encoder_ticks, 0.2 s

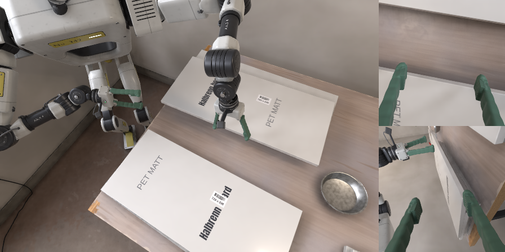R joints 91 22 -109 133 28 -38 -52, 370 157 154, 32 94 -15, -4 -14 -99, 78. L joints -27 127 60 92 -77 5 81, 637 492 144, 16 10 -98, -71 -68 -18, 124. Torso joints 302. Camera 1016 262 926, -50 8 -86, 27 96 -6
3084,2300,810,3566,2372,1619,1457,78,1736,3495,2730,3099,1168,2110,2967,124,302

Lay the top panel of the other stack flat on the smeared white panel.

3153,2394,804,3591,2321,1683,1543,90,1759,3544,2659,3068,1192,2237,2991,124,302
